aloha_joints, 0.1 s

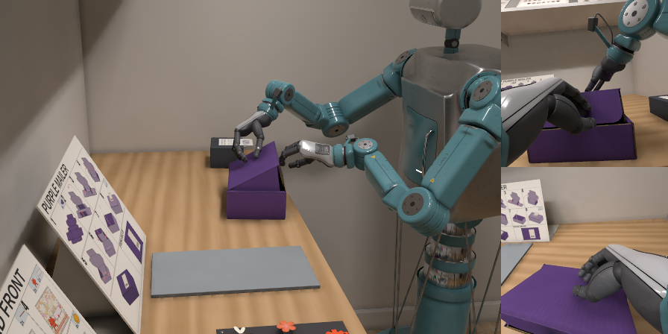R joints 52 25 -33 98 44 -75 71, 598 -90 133, 1 69 -73, 95 -24 -21, 18, tips 15 30 124, 21 63 126, 4 63 125. L joints 42 14 -74 114 -36 -68 105, 488 -80 113, 57 -57 -59, -80 -23 -55, 17, tips 15 -31 125, 21 -63 125, 4 -62 125. Torso joints 274. Base. Camera 826 1451 627, -14 -94 -32, -99 14 2
[0.736, 0.252, -1.294, 1.984, -0.633, -1.190, 1.837, 0.17, 0.015, -0.031, 0.125, 0.021, -0.063, 0.125, 0.004, -0.062, 0.125, 0.910, 0.431, -0.572, 1.712, 0.761, -1.311, 1.244, 0.19, 0.015, 0.030, 0.124, 0.021, 0.063, 0.126, 0.004, 0.063, 0.125, 0.274, 0.000, 0.000, 0.000]

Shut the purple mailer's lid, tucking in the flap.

[0.715, 0.256, -1.300, 1.952, -0.663, -1.158, 1.867, 0.19, 0.015, -0.031, 0.124, 0.021, -0.063, 0.125, 0.004, -0.065, 0.126, 0.861, 0.448, -0.584, 1.776, 0.691, -1.263, 1.253, 0.20, 0.015, 0.028, 0.124, 0.021, 0.062, 0.125, 0.004, 0.063, 0.125, 0.274, 0.000, 0.000, 0.000]
